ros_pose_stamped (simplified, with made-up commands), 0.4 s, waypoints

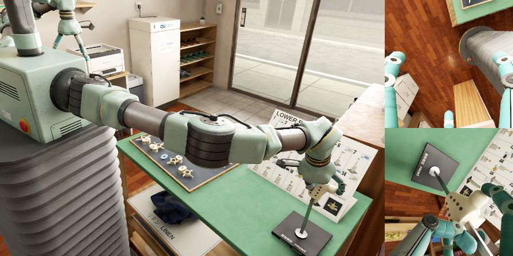R 359 -773 242, 39 -8 -92, 89 -20 40, 89, tips 0 26 97, 58 31 148, -57 31 148. L 344 293 455, 0 0 -100, 0 -100 0, 142, tips 0 82 147, 71 -41 147, -71 -41 147. Base. Camera -354 -806 778, 73 48 -49, 57 -82 3
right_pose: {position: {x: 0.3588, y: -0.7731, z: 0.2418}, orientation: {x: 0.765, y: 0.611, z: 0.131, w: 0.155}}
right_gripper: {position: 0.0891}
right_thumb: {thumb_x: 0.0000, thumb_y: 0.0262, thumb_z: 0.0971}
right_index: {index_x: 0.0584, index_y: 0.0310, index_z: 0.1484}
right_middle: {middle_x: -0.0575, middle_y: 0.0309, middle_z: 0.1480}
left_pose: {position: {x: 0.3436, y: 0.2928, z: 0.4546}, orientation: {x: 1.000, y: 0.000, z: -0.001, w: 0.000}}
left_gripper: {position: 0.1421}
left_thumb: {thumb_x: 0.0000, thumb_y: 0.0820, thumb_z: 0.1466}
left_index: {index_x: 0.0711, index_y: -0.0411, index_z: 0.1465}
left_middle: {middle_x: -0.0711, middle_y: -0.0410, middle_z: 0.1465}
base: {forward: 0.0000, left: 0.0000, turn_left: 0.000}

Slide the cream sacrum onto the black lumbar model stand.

right_pose: {position: {x: 0.3588, y: -0.7733, z: 0.1356}, orientation: {x: 0.765, y: 0.611, z: 0.131, w: 0.157}}
right_gripper: {position: 0.0743}
right_thumb: {thumb_x: 0.0000, thumb_y: 0.0268, thumb_z: 0.0976}
right_index: {index_x: 0.0503, index_y: 0.0308, index_z: 0.1494}
right_middle: {middle_x: -0.0500, middle_y: 0.0309, middle_z: 0.1487}
